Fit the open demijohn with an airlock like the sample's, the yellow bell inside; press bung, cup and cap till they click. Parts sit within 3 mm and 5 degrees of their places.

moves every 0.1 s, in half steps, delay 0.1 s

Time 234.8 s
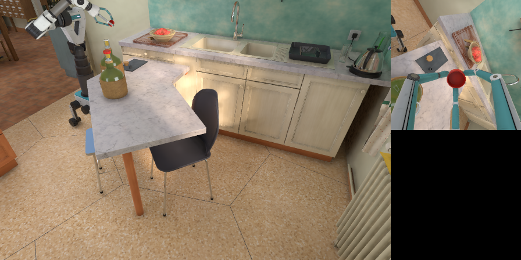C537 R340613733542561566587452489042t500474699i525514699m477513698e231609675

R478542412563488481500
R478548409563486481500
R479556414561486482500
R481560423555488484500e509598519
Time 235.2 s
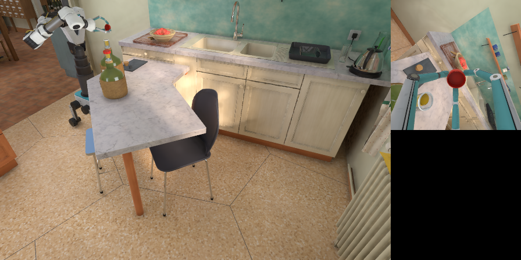C537 R337618719542528587583449477042t500474699i525514699m477513698e222625674

R486558443545490487500t499516496i482490494m520487493e519592523
R490550465530492490500e525580524
R494534485518494494500e520552517
Re513526511
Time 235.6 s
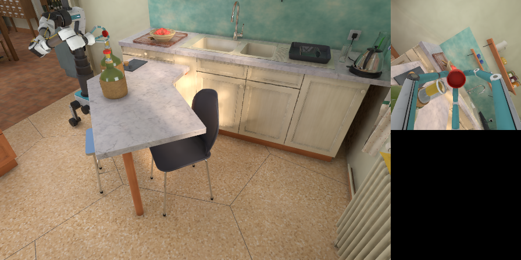C537 R334626709538502593580450468042t500474699i525514699m476512698e223640677

hold
hold
R501498504498500501500
hold
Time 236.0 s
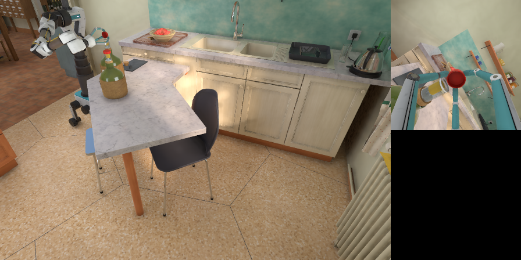C537 R334627709537499593580450468042t500474699i525514699m476512698e224644678

hold
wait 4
R499496506
Rt499516496i482488494m520488494
R499496506
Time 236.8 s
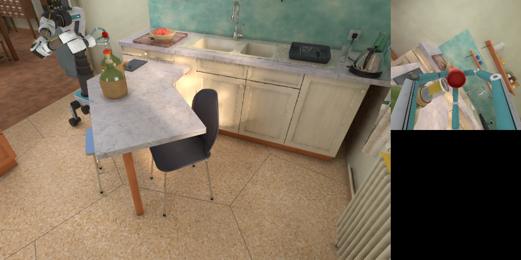C537 R334627709537500593581450468042t500474699i525514699m476512698e225643678

hold
hold
R500506503
R498516504502500499500e506522508
R498522504e507530512
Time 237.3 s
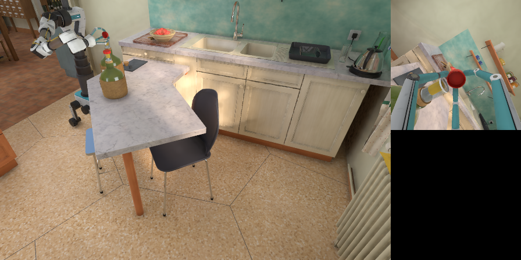C537 R334627709537500593581450468042t500474699i525514699m476513699e224643678

R498520504e507530512
R498510501
hold
R500500503
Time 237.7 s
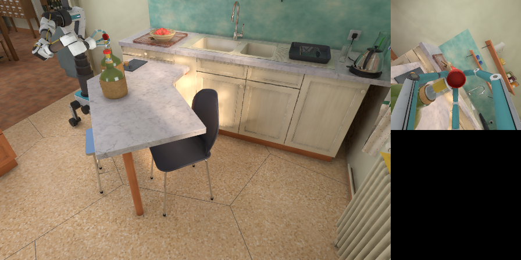C537 R334631709537499593580450468042t500474699i525514699m477513699e225648680

Rt499515496
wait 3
Rt499511497i486492496m515491495
Rt500504499i495497499m505497499
Rt500499500i501500500m499500500
Rt500499500i501500500m499500500
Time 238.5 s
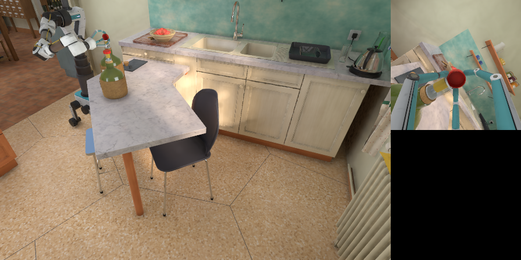C537 R334631709537499593580450468043t500473699i526514699m476513699e225648680

Rt500498500i501501500m498501500
Rt500498500i502501500m498501500
Rt500494500i505503500m495503500
Rt500489500i507504500m492505500
Rt500492500
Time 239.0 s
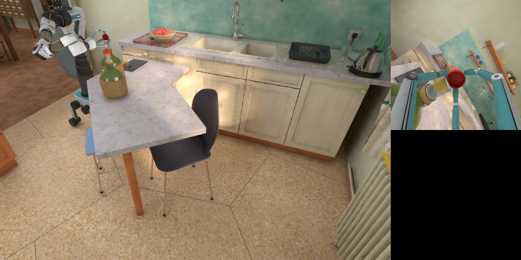C537 R334631709537499593580450468051t500469699i529516699m473515699e225648680

Ri503502500
hold
hold
R493496488t500494500i505503500m495503500
R486496471t500488500i510506500m490506500
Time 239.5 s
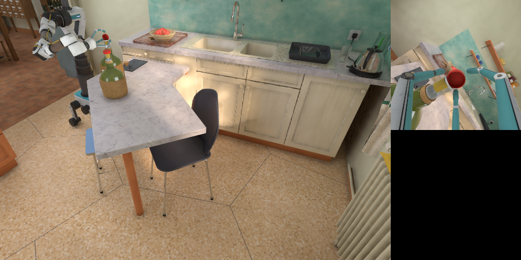C537 R334631709537499593580450468065t500461699i534519699m466519699e225648680

R482492459494500505500t500484500i514508500m486508500
R481486460483500510500t500487500i512507500m488507500
R486474468468502521500
R491464481454502529500
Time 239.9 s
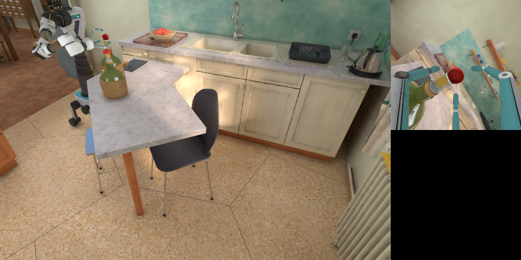C537 R332631702537503593581451469097t500445699i548527700m453527699e225645679

R499458496446504535500
R506456508440506536500
R513460518438508538500
R516464525436510537500e539410499
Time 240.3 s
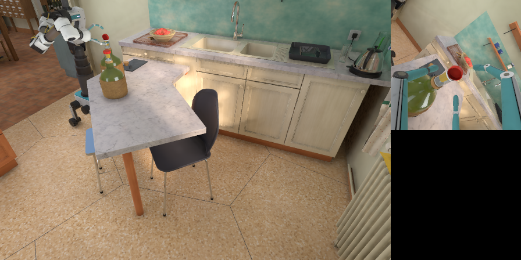C537 R331627700535535587589459481103t500442699i550529699m450529699e228632676

R518470531437510536500e545412504
R518474534437512536500
R517476537436512534500e552412517
R517478537436514534500e545394521
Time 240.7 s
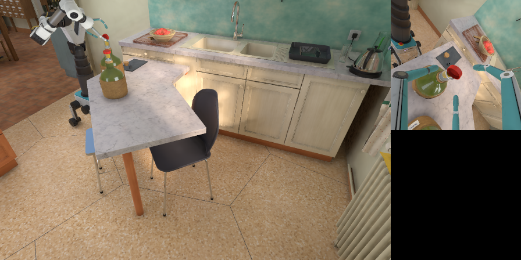C537 R333625703527571565596474488103t500442699i550529699m450529699e236617676

R517480537436514532500e540376528
R517484537435514530500e539370536
R517488537435514530500e541368549
R517490537434516528500e546366563
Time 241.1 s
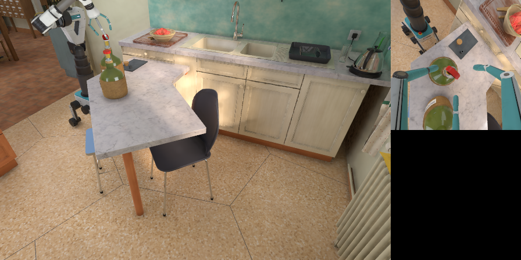C537 R336623706515593532599489487103t500442699i550529699m450529699e244597681

R517490537433516527500e549366578
R517492540433516524500e553370593
R518496539433516524500e559376611
R518498539432516522500e564384629
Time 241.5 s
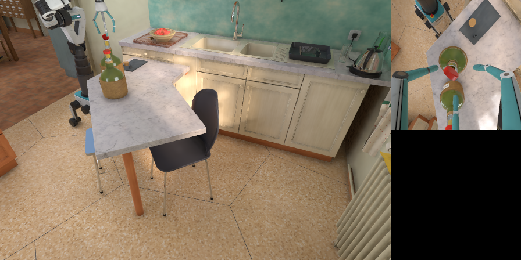C537 R338622710500600494598499481103t500442699i550529699m450529699e252574693

R519500540432516522500e570396650
R521500539433514520500e575422653
R520502537434512518500e578458641
R519504536439510515500e578484631
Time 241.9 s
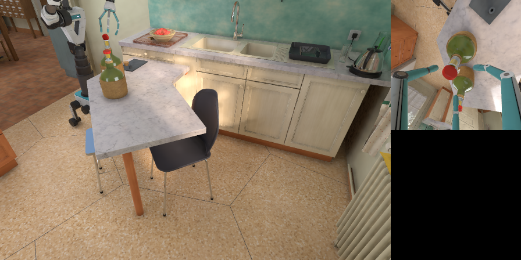C537 R341622713484589457596503471103t500442699i550529699m450529699e264556718

R514508529451508511500e561494611
R510506520463506507500e546502583
R504504512e527504547
hold
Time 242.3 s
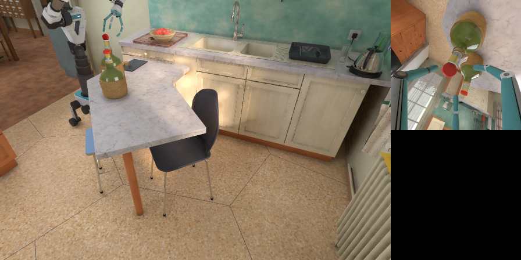C537 R343622717475570433594500465103t500442699i550529699m450529699e275553737

R500500503498500501500
hold
hold
hold
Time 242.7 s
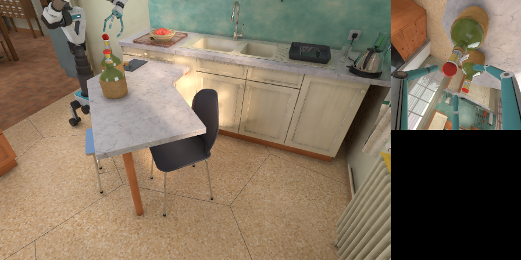C537 R343622717474567431594500465103t500442699i550529699m450529699e276553740

Rt500495500i479489500m520489500
Rt500495501i483491502m516491502
Ri484491502m515491502
Ri485491501m514492501
Ri484490500m516491500
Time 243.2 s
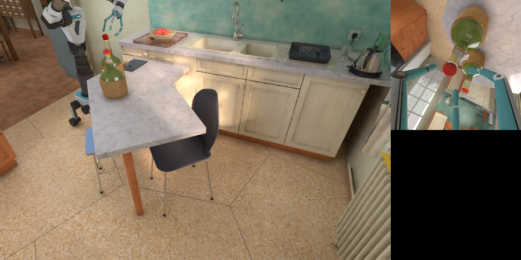C537 R343622717474567431594500465081t500437700i533519701m466520701e276553740

Ri483490499m516491500
Ri485491498m516491499
hold
Rm507496499
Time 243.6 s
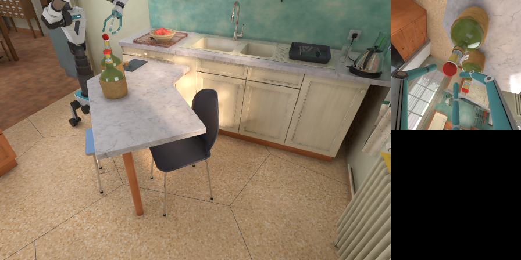C537 R343622717474567431594500465050t500437700i513507701m486508701e276553740

hold
hold
R497506492497500500500
R496516481
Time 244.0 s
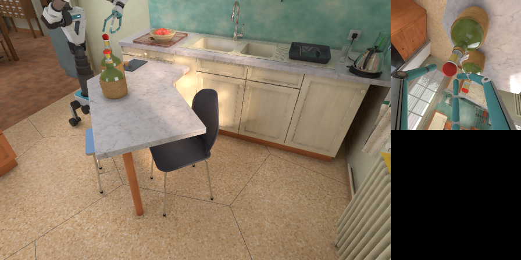C537 R343622717474567431594500465041t500437700i508504700m493504700e276553740

R493528470
R491534464
R489530468
R490524473
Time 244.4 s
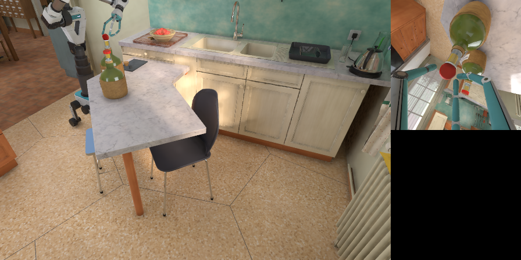C537 R342627711474566430594500465041t500437700i508504700m493504700e276555737

R492514486
R496506495
R495500504
R492498506
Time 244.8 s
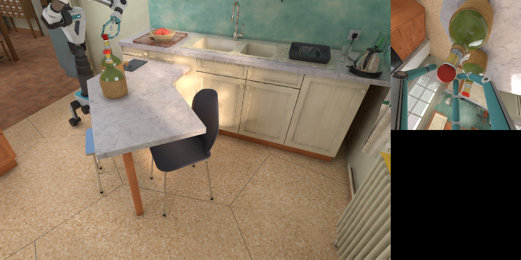C537 R341630708474566430594500465041t500437700i508504700m493504700e275555734

R492498506
hold
hold
Rm500499499
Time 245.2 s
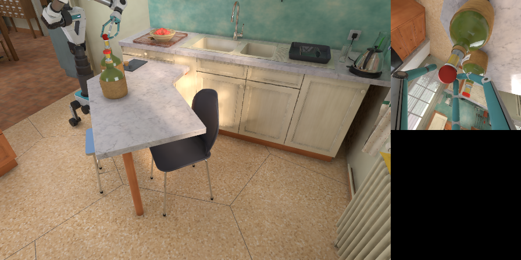C537 R340630709474566430594500465041t500437700i508504700m493505700e275555733

hold
hold
Rm500499499
hold
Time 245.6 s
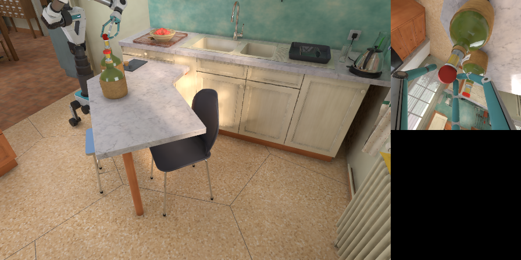C537 R340630709474566430594500465041t500437700i508504700m492504699e275555733

Rt500510500i498499500m504497500
Rm503498501
Rt500510500i498499500m503498501
Rt500510500m504498500
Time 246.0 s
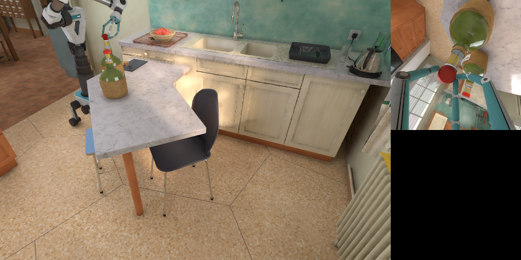C537 R340630709474566430594500465033t500446700i507504700m494504700e275555733

Rt500510499
Ri497498499m504496498
Ri496496499m503495498
Rt500507500i494495498m501494498
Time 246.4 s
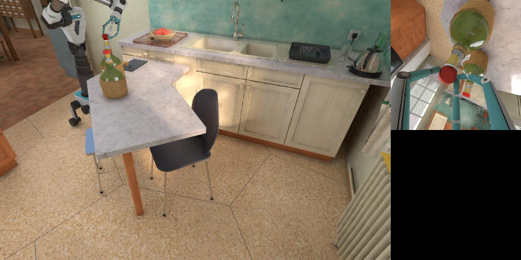C537 R340630709474566430594500465031t500450699i507505700m495505701e275555733

Ri494493497m499493498
Rm499493498
hold
hold
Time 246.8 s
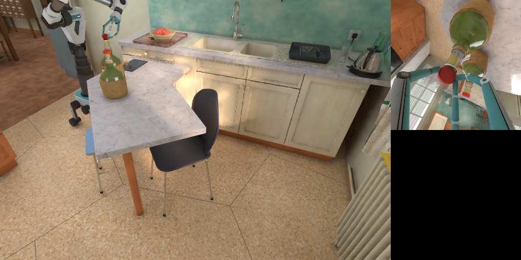C537 R340630709474566430594500465031t500449700i504503699m491504701e275555733

R500480510
R504466519
R510456535504498499500e505490524
R518466551510498497500
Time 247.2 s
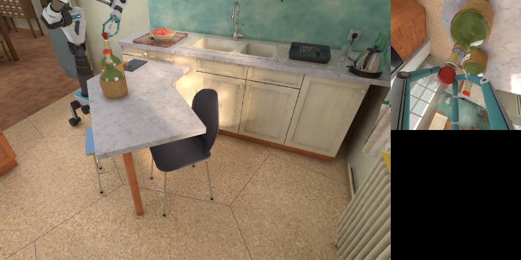C537 R341627710474567430594500465031t500449700i503503699m490504701e274554734

R527496574522498493500
R534532591533500491500
R539562598543500488500e522530493
R539578598549500486500e520536480
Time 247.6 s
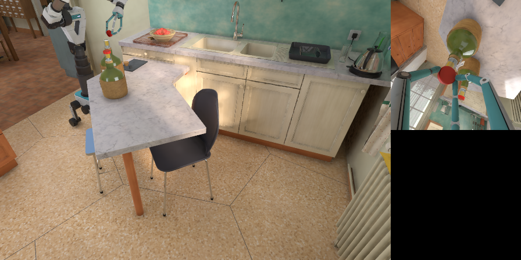C537 R346628723477576440594501466031t500449700i503503699m490504701e276554737

R535586596554500483500e514538465
R534590591556500482500e508544450
R534592587560498481500e505548439
R533596585562498480500
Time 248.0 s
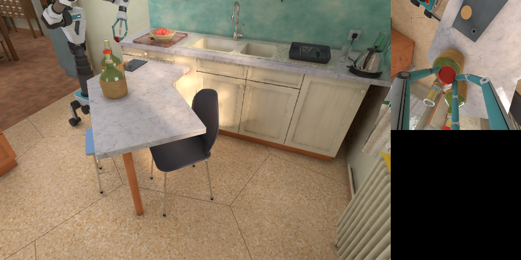C537 R353644740485593466594503466031t500449700i503503699m490504701e279560733

R531598584563498478500
R530602582563498478500
R532604581563498478500e497592418
R531606579563498478500e499600424
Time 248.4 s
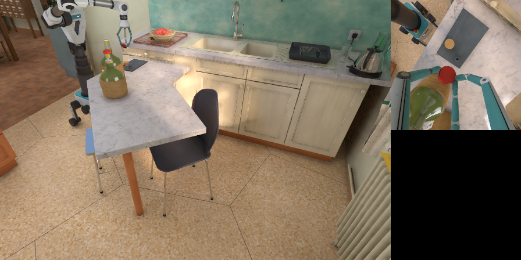C537 R359662757497600502595503469031t500449700i503503699m490504701e279570720

R531608579561498478500
R529612578559498479500
R528616576556498479500e503632450
R529618573552500479500
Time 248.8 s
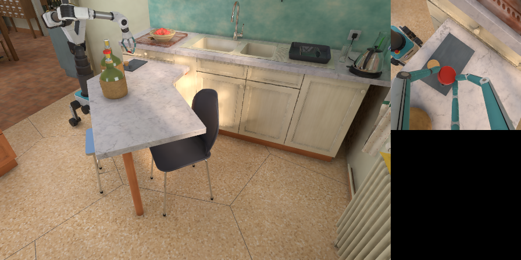C537 R365681772508593536596503471031t500449700i503503699m490504701e278588709

R527614567546500481500
R522608561538500484500
R516588543529500489500
R510566527519500491500e501578502
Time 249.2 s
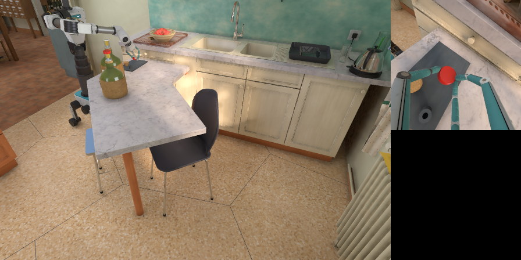C537 R371699785517579559596501472031t500449700i503503699m490504701e279610704

R503538515
hold
hold
hold
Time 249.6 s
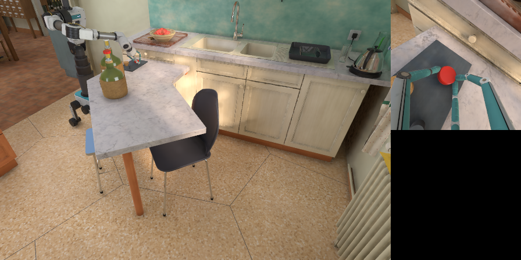C537 R372706787519575564596500472031t500449700i503503699m490504701e279620704

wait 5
R498502504494500495500
R496508505489500491500
R496512505489500491500
R498512504
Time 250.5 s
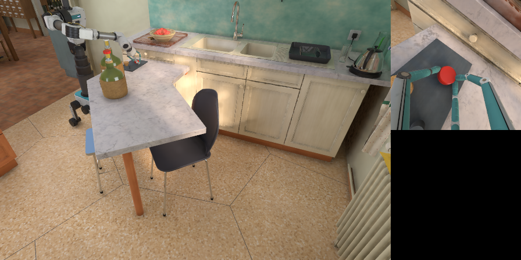C537 R372707787521576562596497472031t500449700i503503699m490504701e279619704

R500510503496500498500
hold
hold
Ri504501501m507500498
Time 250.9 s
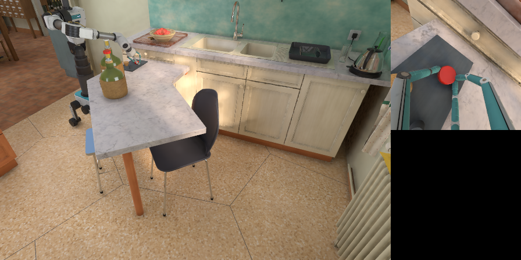C537 R372708787522577559596494472031t500449700i503502699m490503700e280617704

Ri506502502m510501498
Ri507502502m511501497
Rt500490500i505502500m501500499
Ri504501499m493496499
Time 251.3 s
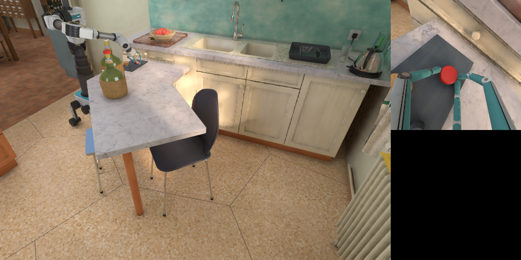C537 R372709787522578559596494472033t500452700i510506701m497508700e280618705

Rt500490500i501501499
Rt500490499i498499499m492499501
Rt500492500i497499500m497502501
Rt500494500i497499500
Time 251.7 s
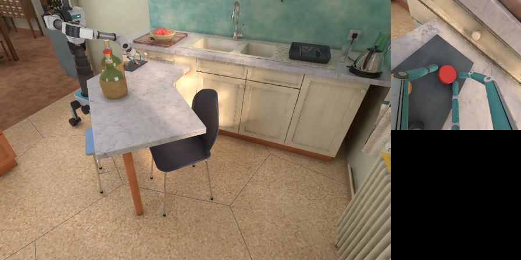C537 R372709787522578559596494472045t500439700i512507700m490504699e280618705

Rt500497501m499504501
Rt500496501m499502501
Rm499502501
Rt500495500m498501500
Rt500495500m498500500
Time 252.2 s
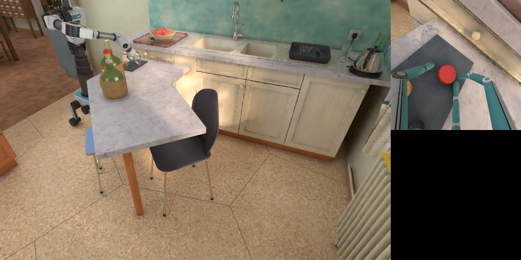C537 R372709787522578559596494472050t500429701i509506700m489507700e280617705

Rt500495500m497499500
Rt500496500
Rt500496500m498498500
Rt500496500
Rt500496500m498498501
Rt500496500m499499501
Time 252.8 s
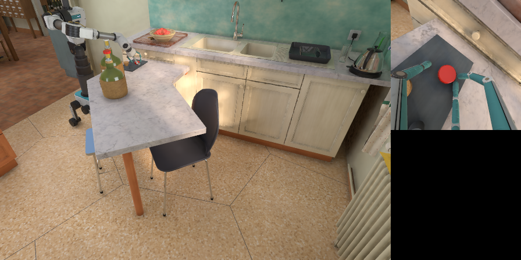C537 R372708787522578559596494472057t500420701i509506700m488506699e280617705

R497500502t500496500
Rt500496500m499501501
Rt500496500m499502501
R500500503t500496499m498502501
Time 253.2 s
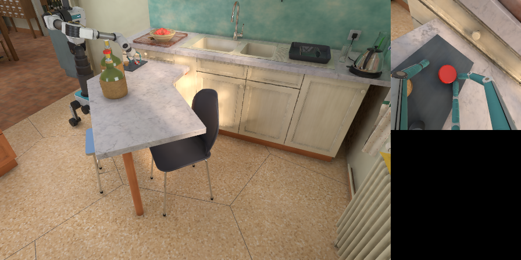C537 R371709787522578559596494472060t500415700i509506700m489506700e280617704

Rt500495499m497502501
Rt500496499m496503501
R498496501t500497500
R499482496m495503501
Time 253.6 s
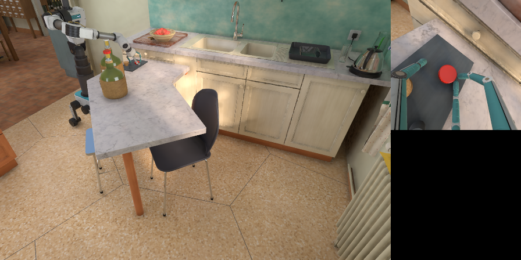C537 R371709787522578559596494472063t500409699i509506700m490506700e280617704

R498462487m494502501
R497440482499498498500m498500500
R495422476495496496500m502498499e487454485
R492398471486488495500m504498499e483432487
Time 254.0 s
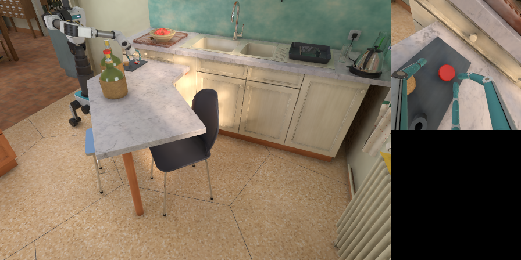C537 R371702785522578559596493473068t500408700i509506700m485509700e278615703

R487378462477478492500e484418492
R483364450470468490500e481414494
R479360441465462489500e478414497
R475362432460458489500e476412500
